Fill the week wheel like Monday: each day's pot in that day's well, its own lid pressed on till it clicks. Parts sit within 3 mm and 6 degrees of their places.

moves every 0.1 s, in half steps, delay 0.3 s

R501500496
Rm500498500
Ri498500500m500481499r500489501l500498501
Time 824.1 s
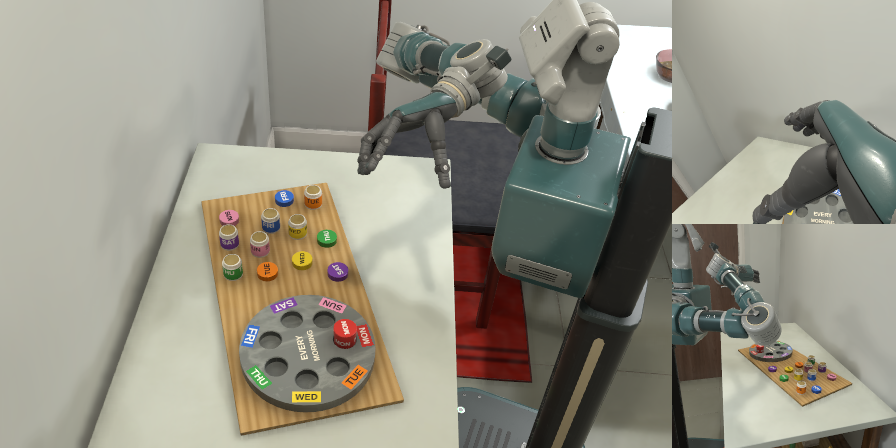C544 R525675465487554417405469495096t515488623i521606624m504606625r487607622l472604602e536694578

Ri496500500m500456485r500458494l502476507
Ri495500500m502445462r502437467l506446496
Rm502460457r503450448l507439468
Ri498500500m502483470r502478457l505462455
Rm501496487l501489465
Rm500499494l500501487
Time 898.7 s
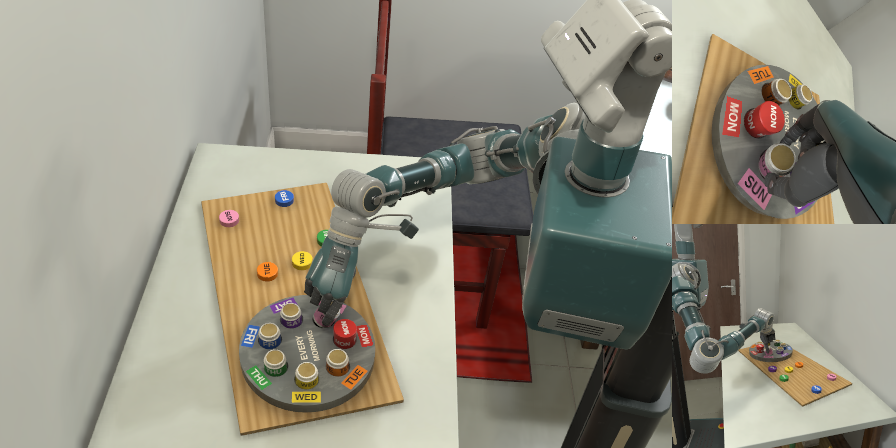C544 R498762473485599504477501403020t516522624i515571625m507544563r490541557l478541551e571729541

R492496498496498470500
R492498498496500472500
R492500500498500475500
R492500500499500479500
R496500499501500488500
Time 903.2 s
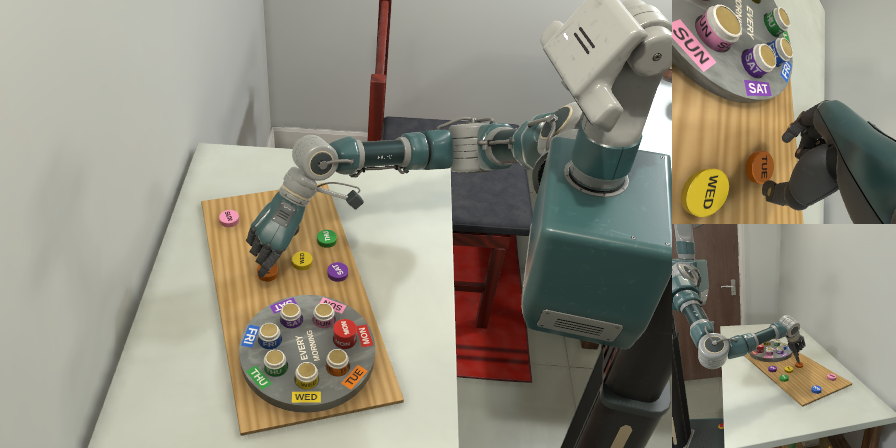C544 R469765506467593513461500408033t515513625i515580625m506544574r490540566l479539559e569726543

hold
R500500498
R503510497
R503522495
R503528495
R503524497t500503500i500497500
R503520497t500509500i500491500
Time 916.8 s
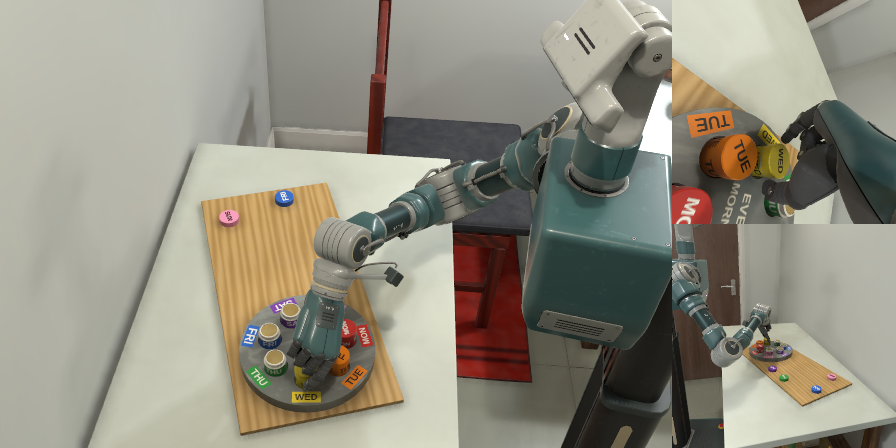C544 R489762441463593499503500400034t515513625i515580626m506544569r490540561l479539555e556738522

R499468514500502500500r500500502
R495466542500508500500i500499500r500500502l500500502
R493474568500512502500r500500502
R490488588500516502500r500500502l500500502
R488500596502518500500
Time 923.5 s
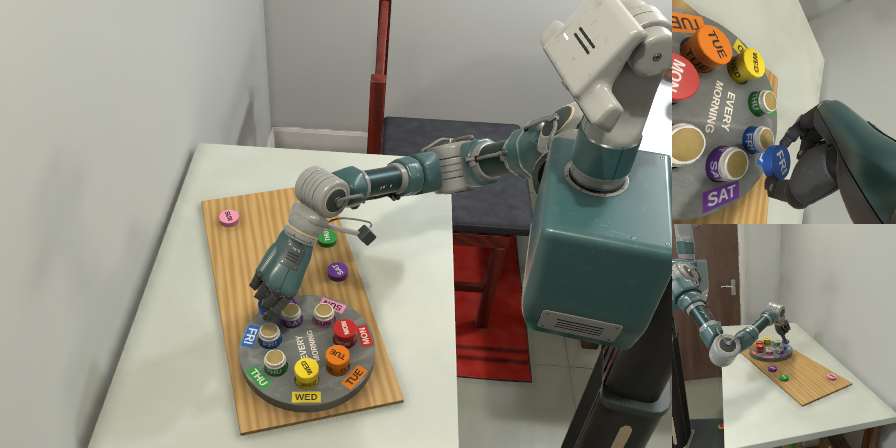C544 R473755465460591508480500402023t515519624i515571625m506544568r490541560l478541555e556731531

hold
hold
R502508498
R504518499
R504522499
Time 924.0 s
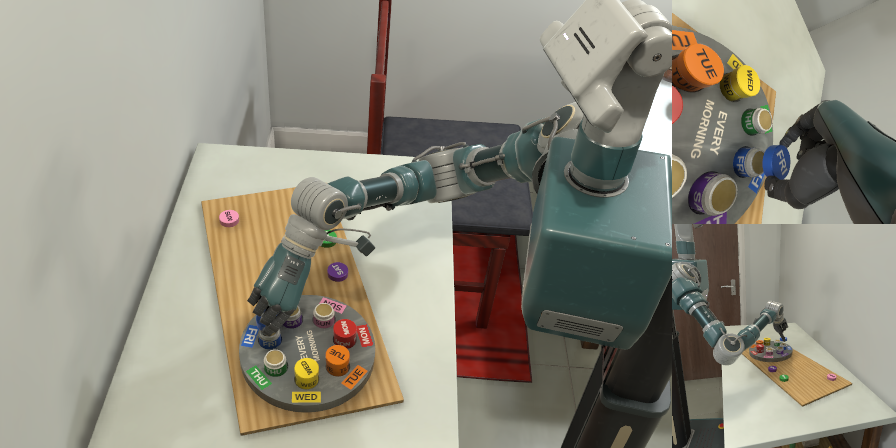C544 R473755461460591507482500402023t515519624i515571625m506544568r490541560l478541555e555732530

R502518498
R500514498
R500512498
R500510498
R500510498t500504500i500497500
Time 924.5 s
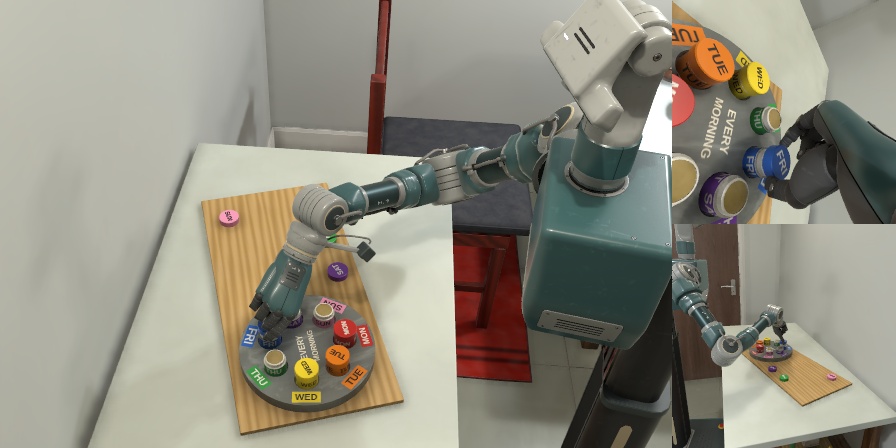C544 R473760462460591507482500402023t515519624i515571625m506544568r490541560l478541555e557733529

Rt500501500i500499500
R500504498t500499500i500501500
Rt500499500
Rt500498500i500502500
Rt500497500i500502500
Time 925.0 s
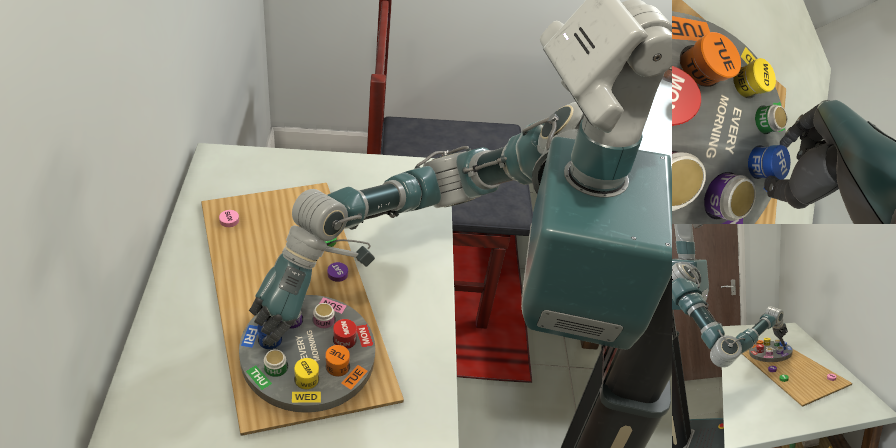C544 R473762462460591507482500402024t515518624i515572626m506544568r490541560l478541555e557734529

Rt500494500i500507500m500500501r500500501l500500501
Rt500496500m500500503r500500502l500500502
Ri500505500m500500504r500499503
R502496498m500500504r500499503l500500502
R504484501m500500503r500499503
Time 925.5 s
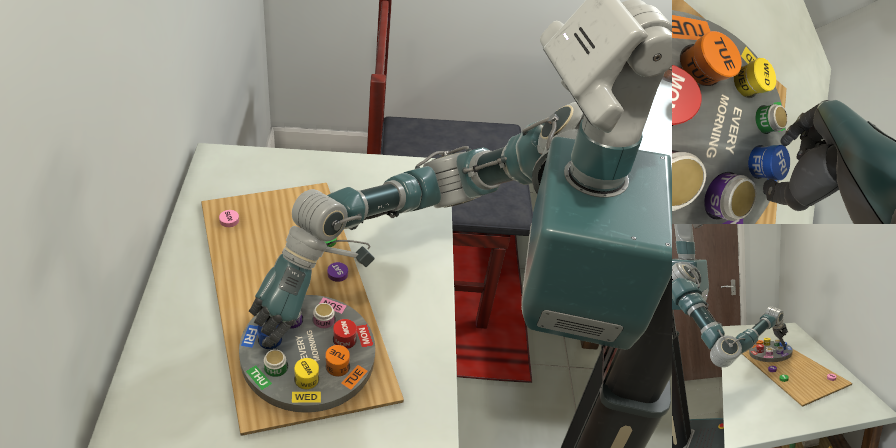C544 R473762462460591507482500402033t514513624i515578626m506544569r490541561l478540556e557734529

R506470510500502500500
R515468534500506500500r500500502l501500501e513480532
R523478561500510498500
R529492580500514498500
R531504587498516498500l500499501
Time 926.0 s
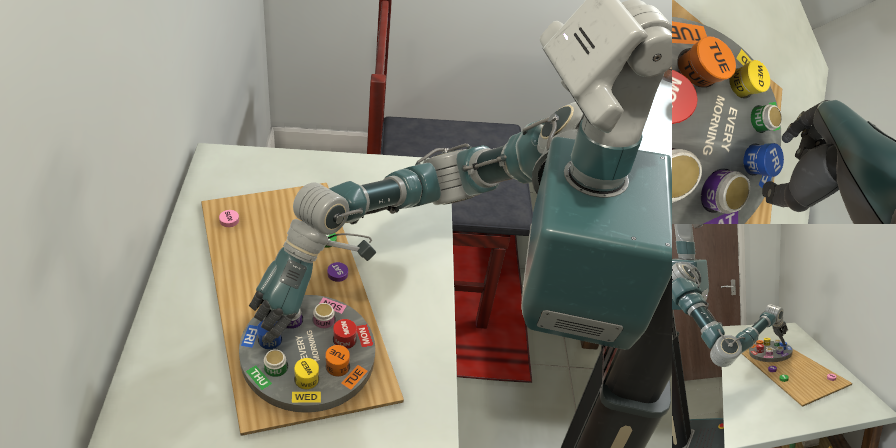C544 R474758465460591508480500402034t514513624i515580626m506544574r490540565l478540558e558732532

R533512588498516500500
R533516590500516498500
R533516590500518498500
R531516589500518498500
R531516587500516498500e567462538
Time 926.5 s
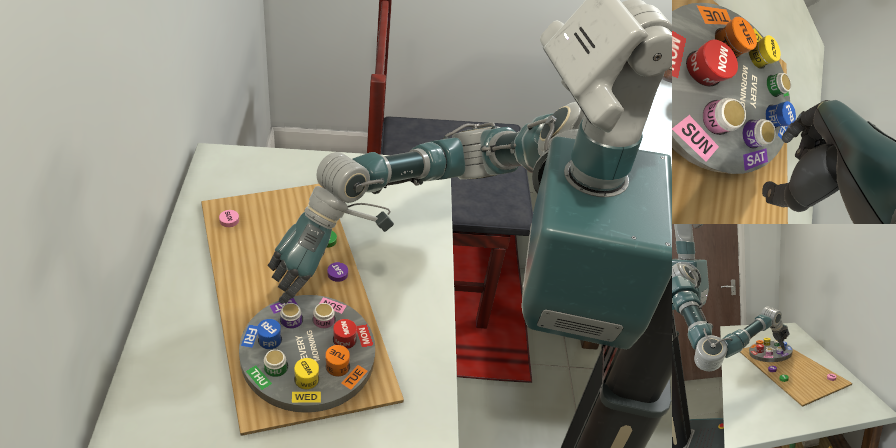C544 R483758488463592512467499406034t514513624i515580626m506544574r490540566l478539559e575727544

R531516587500516498500e563456537
R531516589500516500500
R531516587498516500500
R529514580498514498500
R525512569500512498500
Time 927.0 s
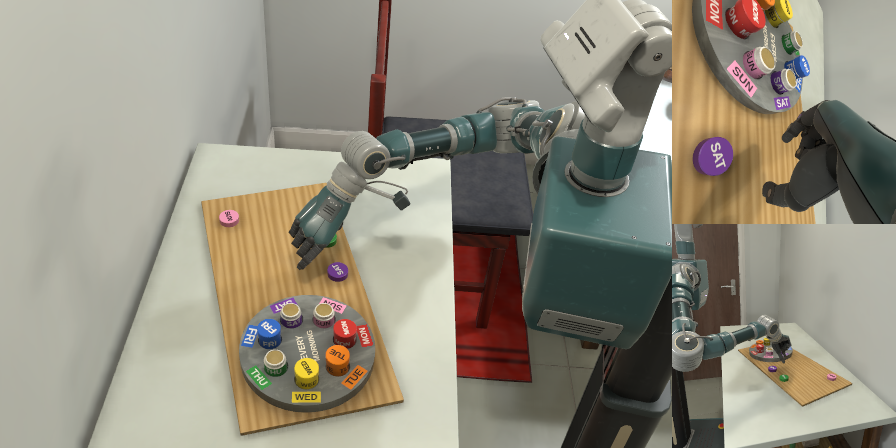C544 R491763512466592518453500412034t514513624i515580626m506544574r490540566l478539559e592717553

R519510553500510498500
R516508538500508500500
R508504520
R505500505502502500500
hold
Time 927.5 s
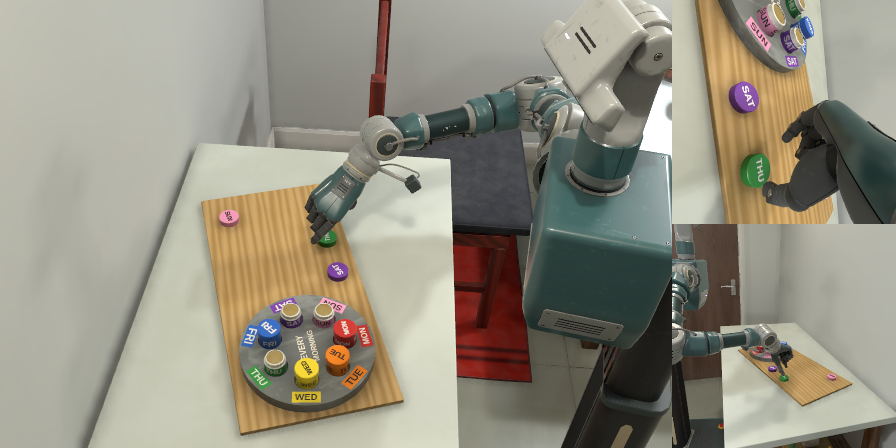C544 R497766529469593520444499417034t514513624i515580626m506544574r490540566l478539559e602709557

hold
R503510495
R506522493
R505528495
R503524497t500503500i500497500
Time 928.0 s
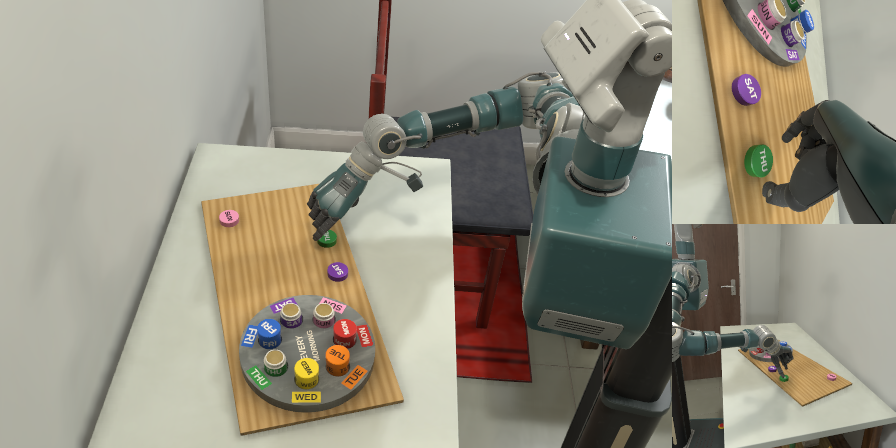C544 R498766530469593521443500418034t514513624i515580626m506544574r490540566l478539559e602708557

R500520498t500509500i500491500
R500514498t500512500i500488500
R500508498t500511500i500492500
Rt501499500i501498499
Rt501502499i501493498m500500499r500501499
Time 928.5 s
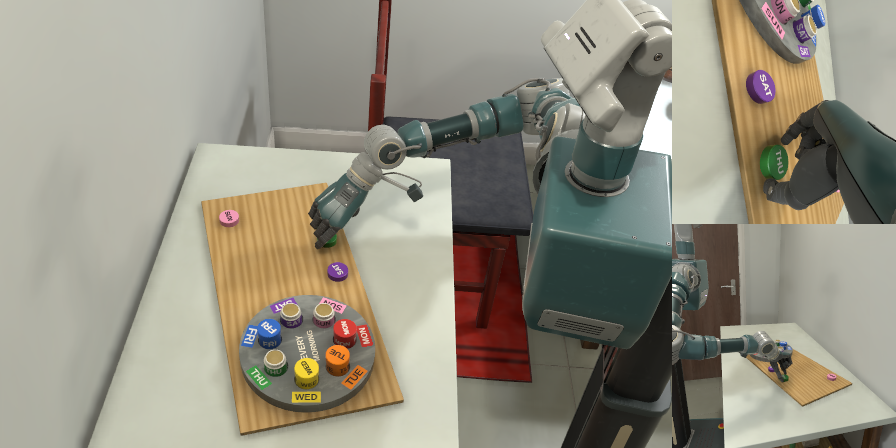C544 R498773530469593521443500417023t514520624i515573626m507544574r490540566l478539559e602711556

Rt502505499i501491498m500500497r500500497l501500497
hold
Rm500500497r500500497
R503496497m500500497r500500497l501501498
R501482494m500500497l500501498
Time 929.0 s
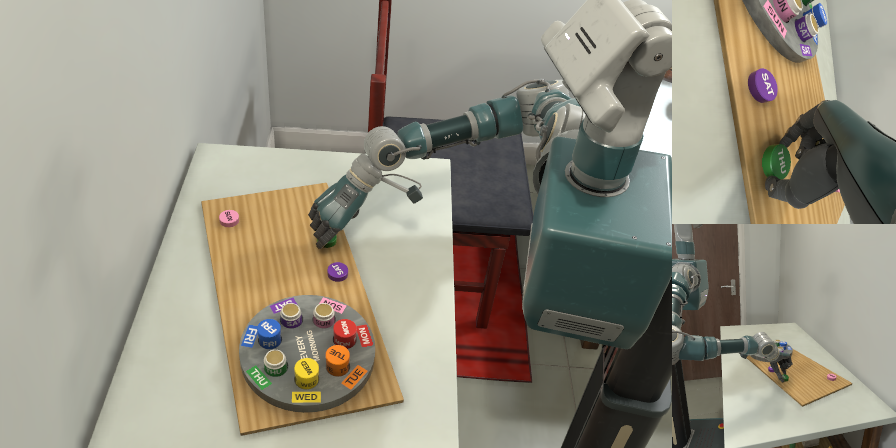C544 R498773530469593521444500417023t514519624i515571625m507544571r490540564l479539557e602711556

R500464490t502508499i501494499m500500497r500500497l500500498
R493450468500496500500t501508499m500500497l500500498
R488450444500494500500
R481458420500492500500t500507499m500501498r500501498l500501498
R478468407500490500500
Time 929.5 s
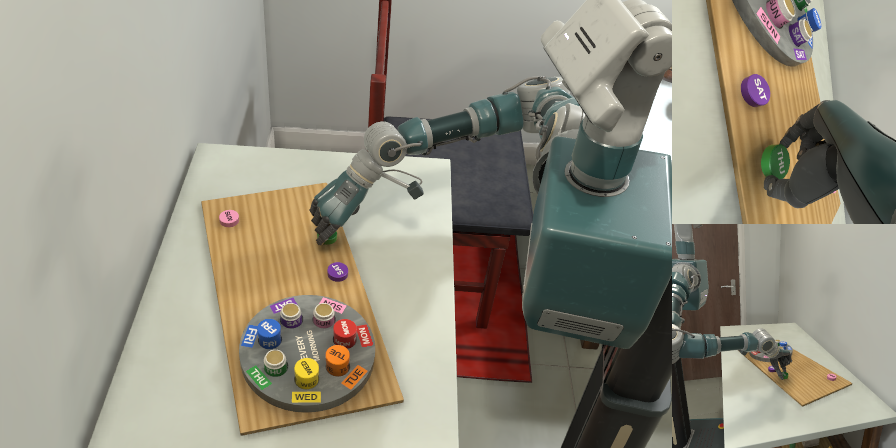C544 R498767527469593521444500417023t515519624i515571625m507544567r490540560l478540554e602710557

R476478398500490500500
R474486398500490500500r500502499
R477490396500490500500e436544465
R476490398500488500500
R476490398500488502500
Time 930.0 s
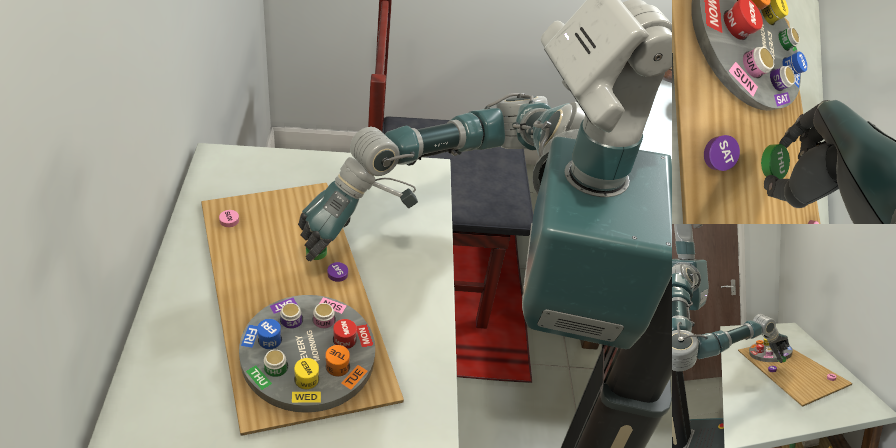C544 R491760504467593518451500413023t515519624i515571625m507545565r490541558l478541552e589721551

R476492398500490502500
R477492396500490500500
R474492398502490500500
R474492398502490500500e429522445
R476492400500490500500
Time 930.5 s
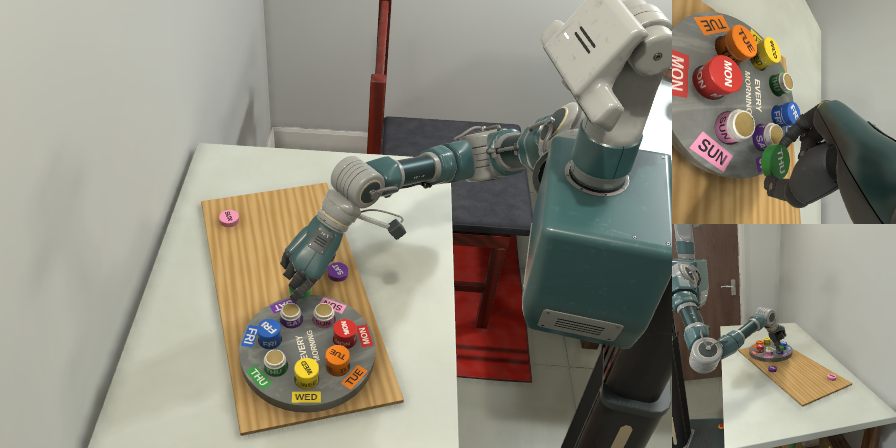C544 R484758477466593514460499408023t515519624i515571625m507545565r490542557l478541552e571731539

R480490409500490502500
R481492420500492502500
R488494438500494500500
R490496455500494500500
R496498474
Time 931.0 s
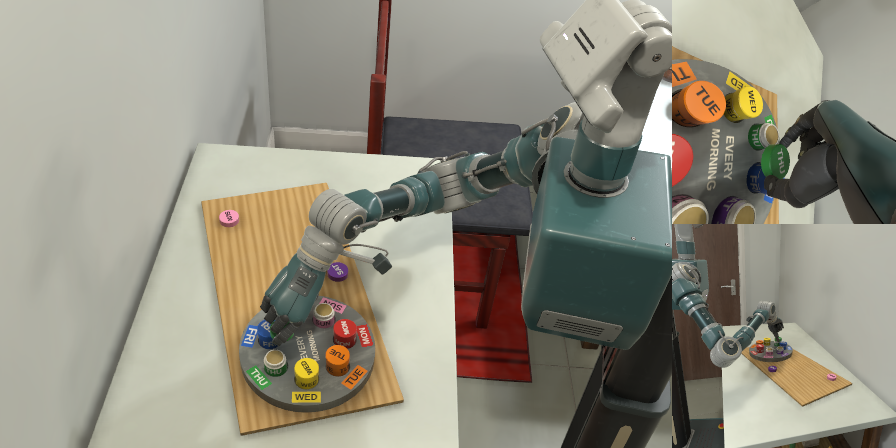C544 R477756453464593512468500405023t515519624i515571625m507545565r490542557l478541552e555736524

hold
hold
hold
R500508498
R498518498
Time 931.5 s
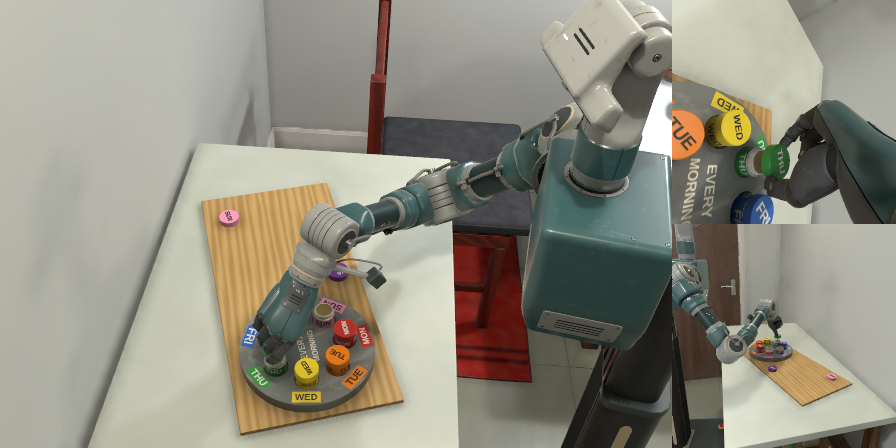C544 R476756447464593511471500404023t515519624i515571625m507545565r490542557l478541552e551737520

R498520498
R500516498
R502514498
R502512498
R500510498
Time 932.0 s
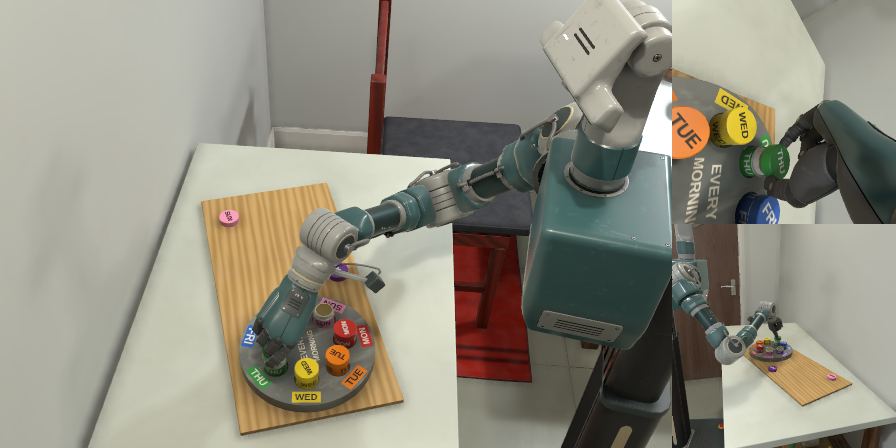C544 R476759447464593511471500404023t515519624i515571625m507545565r490542557l478541552e552738519

R501508496t499506499i500495499
R501506496t500502500i500498500
Rt500499500i500501500
R500502498i500501500
Rt500498500i500502500
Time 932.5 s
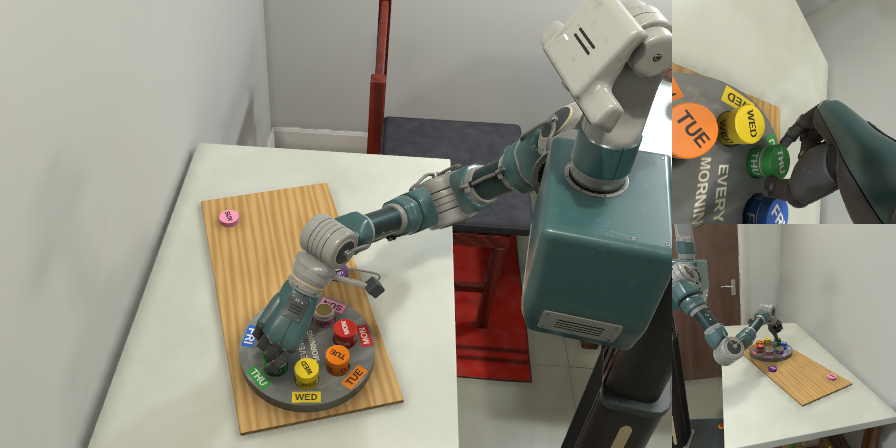C544 R476762447464593511471500404024t515519624i515571625m507545565r490542557l478541552e553738519

Rt500497500i500502500
Rt500494500i500506500m500500501r500499501l500500501
Rt500496500i500506500m500499505r500499502
Ri500505500m500499507r500498506l501498505
R502496498m500499507
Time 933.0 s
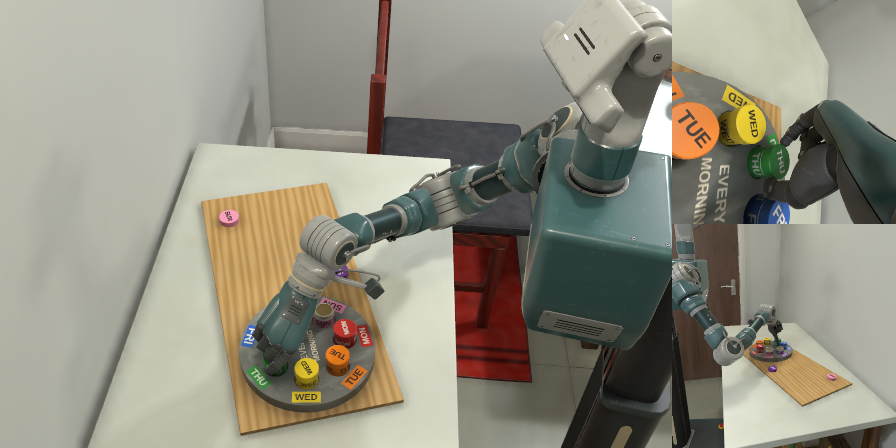C544 R476762447464593511471500404030t515515624i515575625m507545565r490542557l478541552e554739519

R505482503l500500503e495490511
R509468512500502500500r500500502l500500503
R520466537500504500500m500500501r500500502l500500502
R531476562500504500500r500500502l501499502
R540492583500506498500r500500502
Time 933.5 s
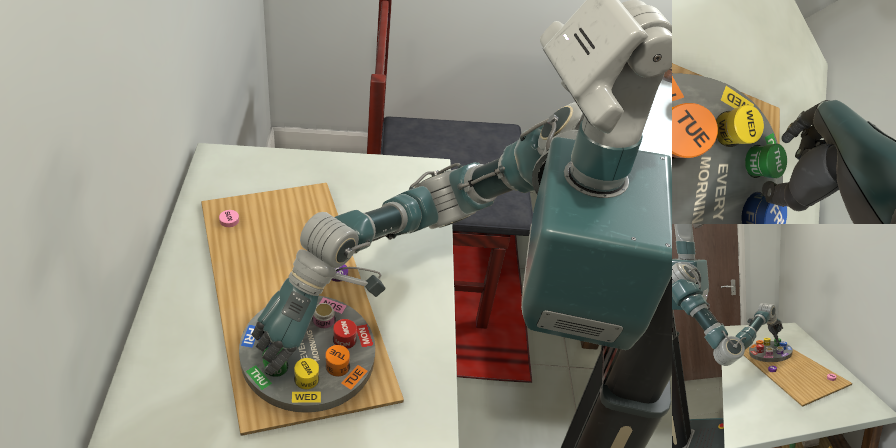C544 R476759448464593511470500405034t515513624i515580625m507543573r490540563l478540557e553737521

R543504592500508498500l500500501e570480571
R544512594500508498500e578474571
R544512594500506500500e583468566
R545514592500506500500e586462563
R543514592500508498500e585454558
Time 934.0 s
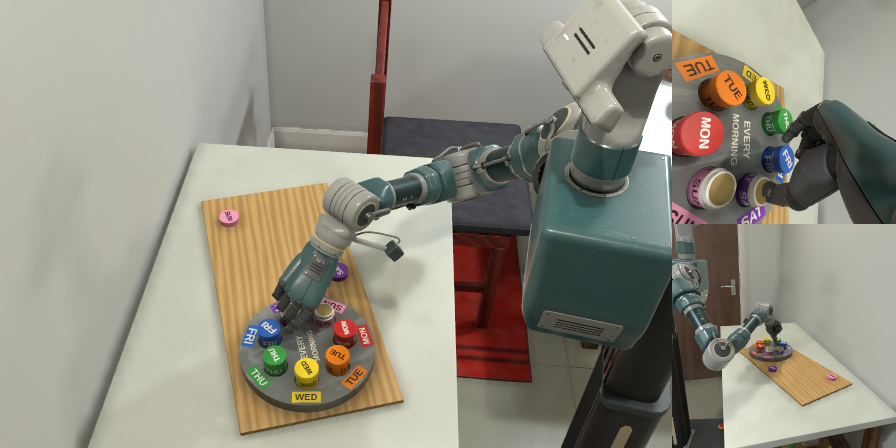C544 R486757470465593513465500406034t515513624i515580625m507543574r490540566l479539560e568733537

R543514592500508498500
R543516590500506498500
R539518583500506500500
R533518571500506500500
R523522550
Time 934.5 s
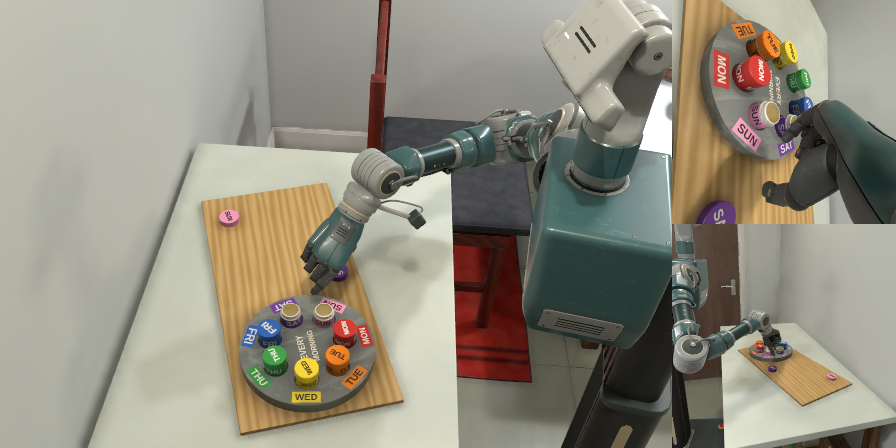C544 R498760494467593515459500409034t515513624i515580625m507543574r490540566l479539560e591721551

R516524530500502498500
R507518514
R503506503500502500500
hold
hold
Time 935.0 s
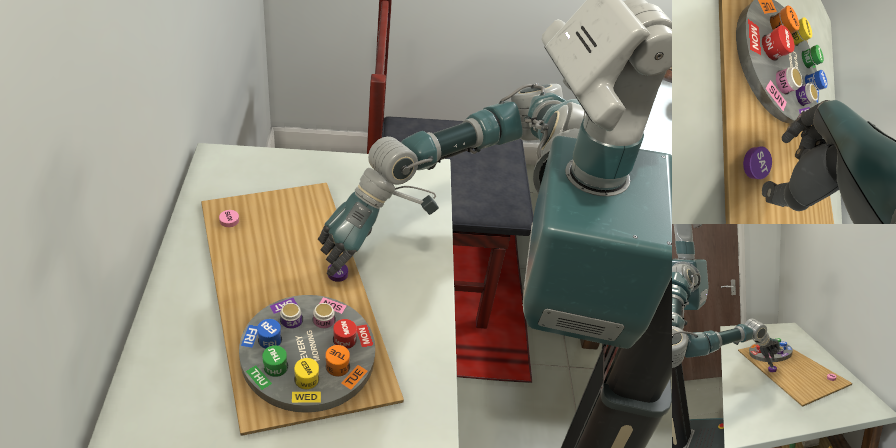C544 R503766507468593516456500410034t515513624i515580625m507543574r490540566l479539560e600713555

R501510496
R503522495
R503528495
R501526496t500503500i500497500
R501520496t500509500i500492500
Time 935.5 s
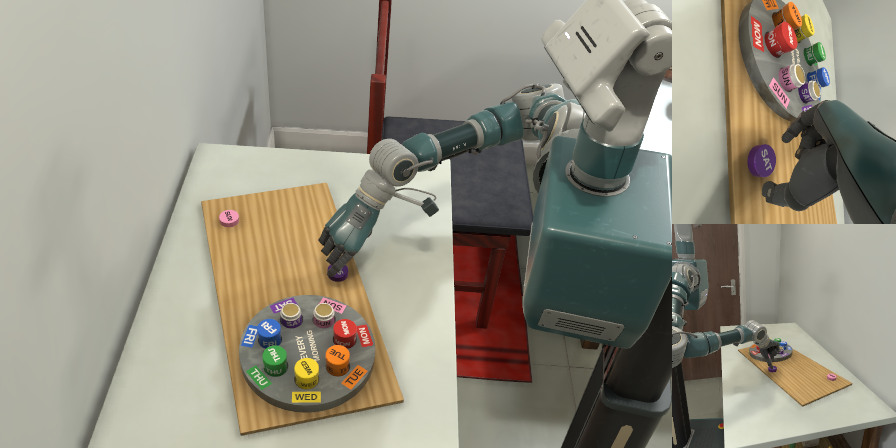C544 R504768507468593516456500410034t515513624i515580625m507543574r490540566l479539560e601714555

R501514496t500512500i500488500
R501508496t500511500i500489500
Rt501501500i501498500
Rt501505499i501495499m500500498r500500498l500500498
Rm500500497r500500497l501500497
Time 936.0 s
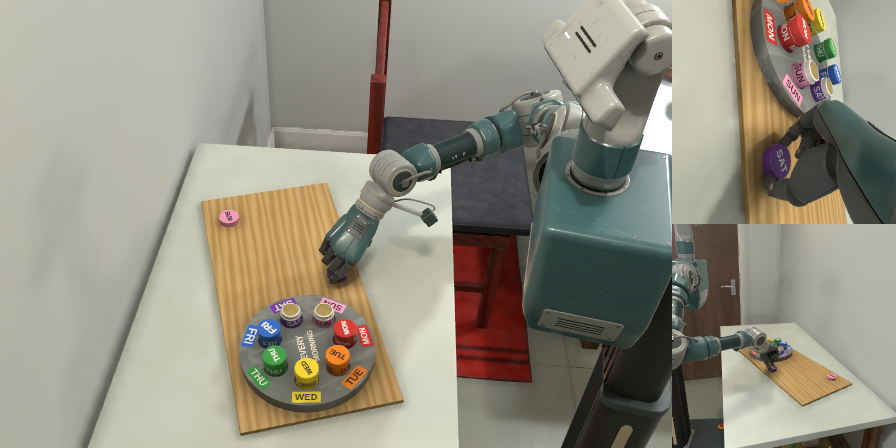C544 R504773506467593516456500410022t514520625i514572626m507543574r490540566l479539560e601716553

Rt502509498i501491498m500500497
Rm500500497r500500497l501501497
R500498498m500500497r500500497
R501484496m500500497r500500497l500500498
R498466491500498500500m500500497r500500497l500500498
R487450475500492500500e476494507
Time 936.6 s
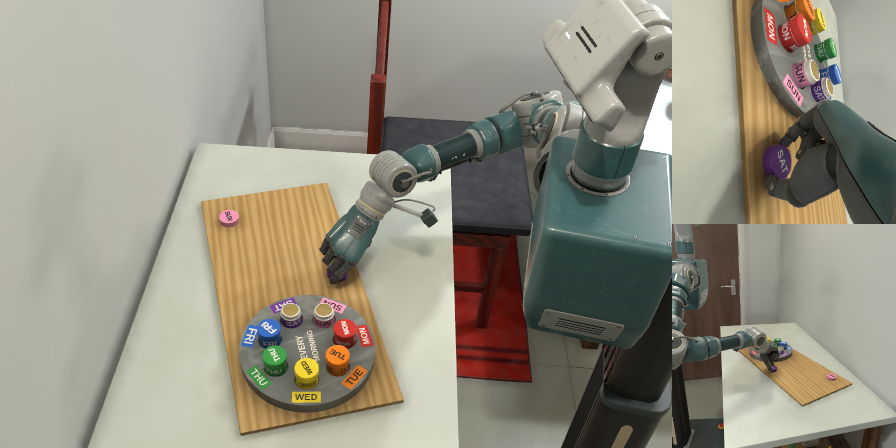C544 R504773506467593516456500410022t514520624i515571625m507544570r490540562l479540556e601716553

R475446455500488500500m500501497r500501498l500501498
R461452436500484500500
R454462424502480500500
R449470417502478500500r499501499l500501499
R451476417500476500500
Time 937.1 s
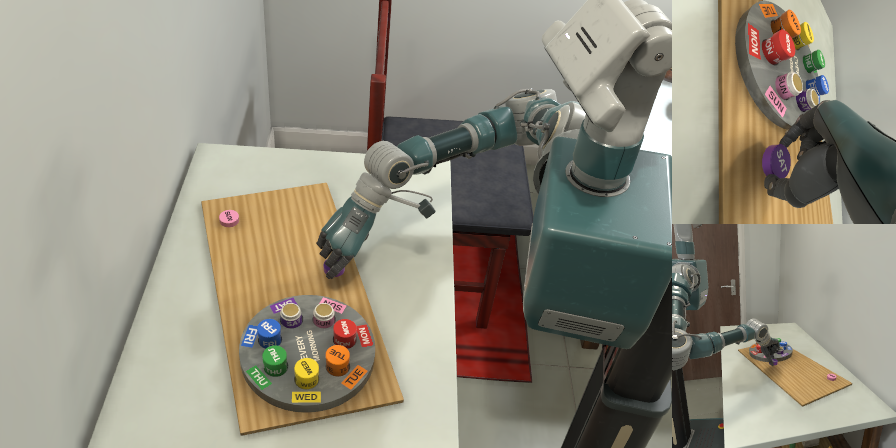C544 R500763500467593514461499408022t515520624i515571625m507544565r491540559l479540553e592718553

R454482424500478500500
R460484433500482500500
R469488446500486500500
R478492460500490500500
R488496479
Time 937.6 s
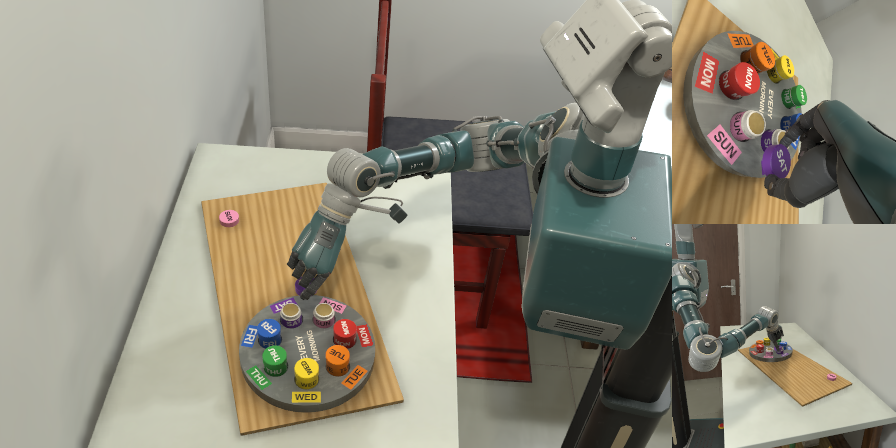C544 R486757480465593507480500402022t515520624i515571625m507545564r490541557l478542552e570727542

R498498491500498502500
hold
hold
R500508498
R500518498
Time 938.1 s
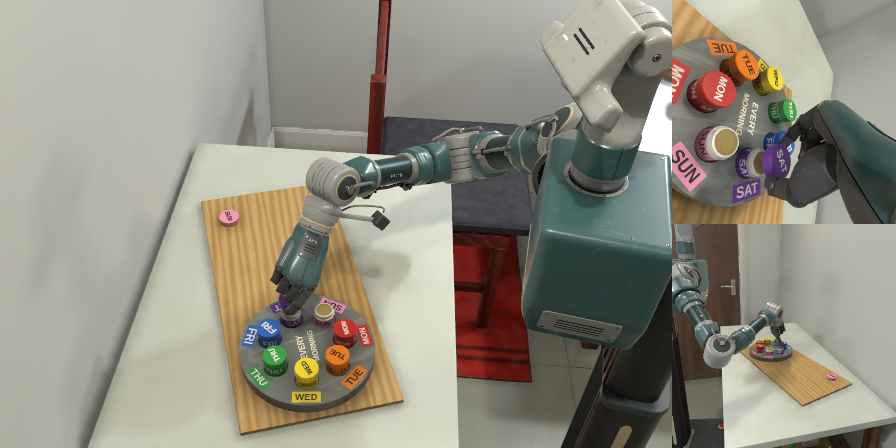C544 R482755473464593505486500401022t515520624i515571625m507545564r490541557l478542552e564728539

R500520498
R500516498
R500512498
R500512498
R500510498
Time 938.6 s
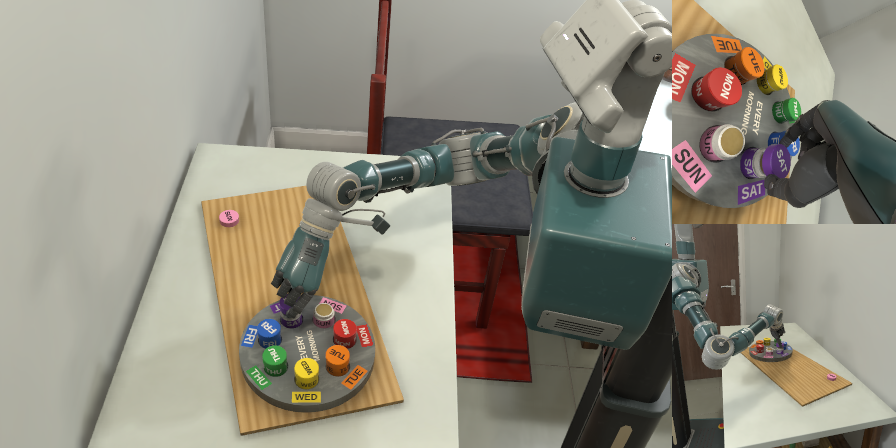C544 R482759473464593505486500401022t515520624i515571625m507545564r490541557l478542552e565729539

R502508498t500506499i501494499r500501500
R500506498t500502500i500498500
R500504498t500499500i500501500r500499500
Rt500499500i500501500r500499500
Rt500498500i500502500
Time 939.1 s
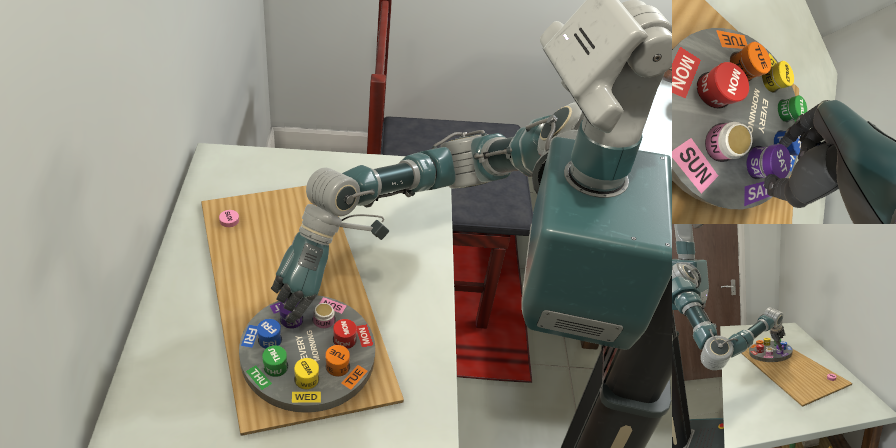C544 R482762473464593505486500401023t515520624i515571625m507545564r490542557l478542552e566730538

Rt500498500i500502500
Rt500495500i500506500m500500502r500500501l500499501
Ri500506500m500499505r500499504l501498503
Ri500505500m500500506l501498503
Rm500500506l500499505
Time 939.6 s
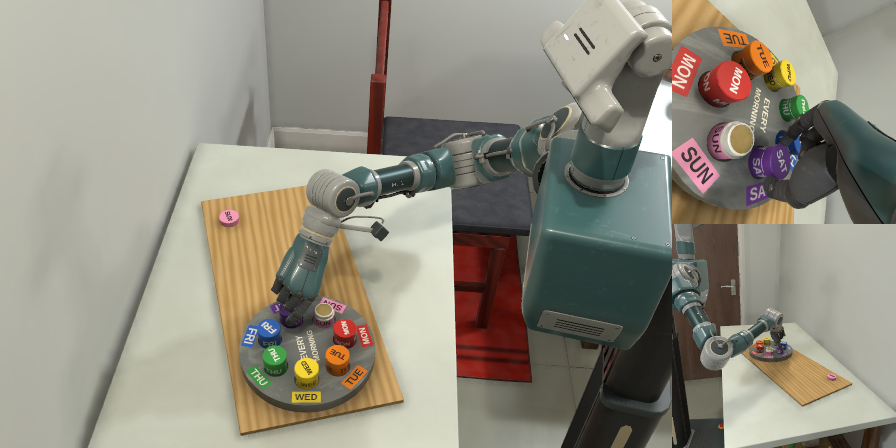C544 R482762473464593505486500401027t515517624i515574625m507545564r490541557l478542552e566730538

R500496498m499500505r500500502
R500482502r500500502l500500504
R495468511502502500500r500500502
R483468537502508500500m500500501r500500502
R470478561500512500500r500500502
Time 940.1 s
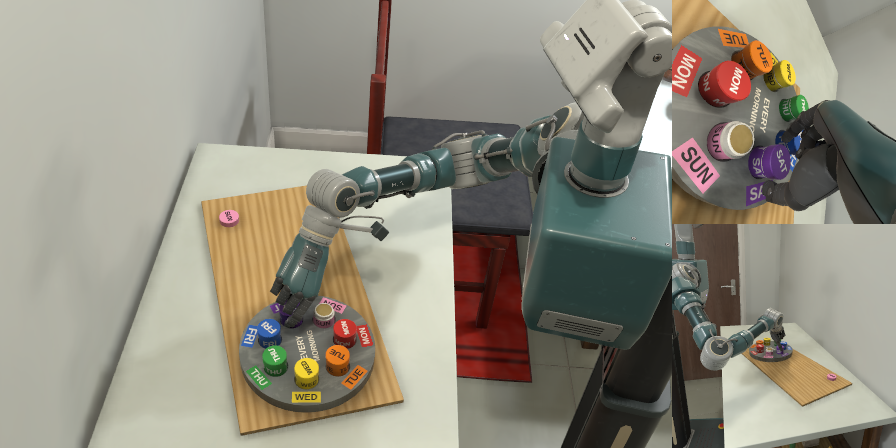C544 R482761474464593505486500401033t515513624i515580625m506544573r490540563l478539558e566730538

R459492581500514502500r500500502
R453502590500514502500
R452512592502516502500
R450514591502516502500
R450514591502516502500
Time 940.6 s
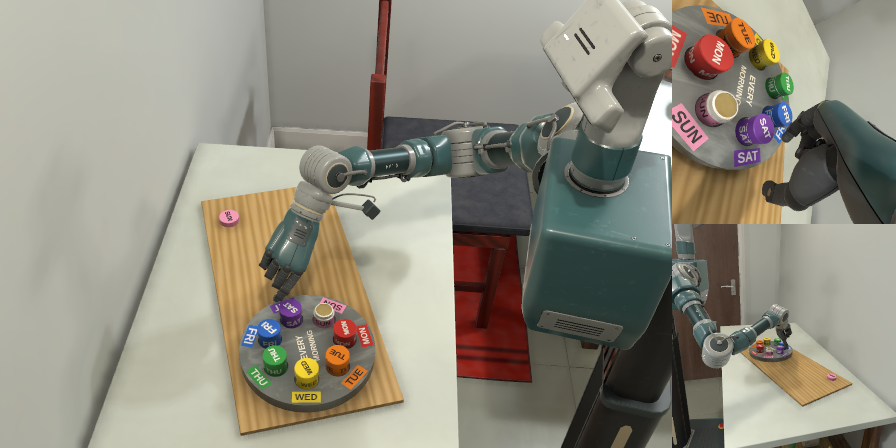C544 R474757491464593508476500403034t515513624i515580625m506544574r490540566l478539560e566725542

R452514592502516502500
R452514592502516502500
R452512592502516502500
R453512590502516502500
R453514588502516502500
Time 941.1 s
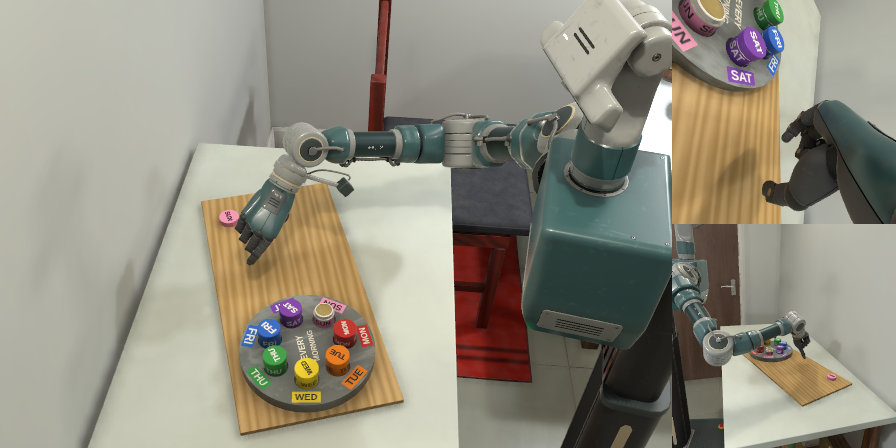C544 R462761513464592514464500407034t515513624i515580625m506544574r490540566l478539560e564723543

R457512580502514502500
R461510571502512502500
R471506555502510502500
R481504539502508500500
R491502521
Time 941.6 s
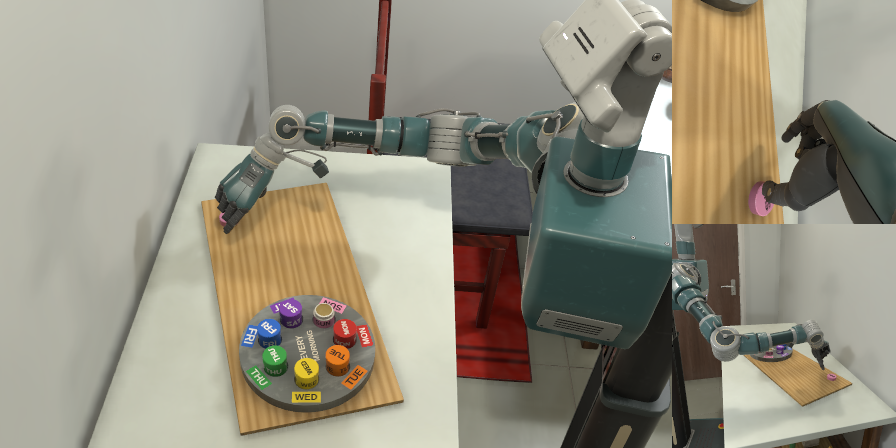C544 R451764537466592519452500412034t515513624i515580625m506544574r490540566l478539560e555720541

R499500506500502500500
hold
hold
R501498496
hold
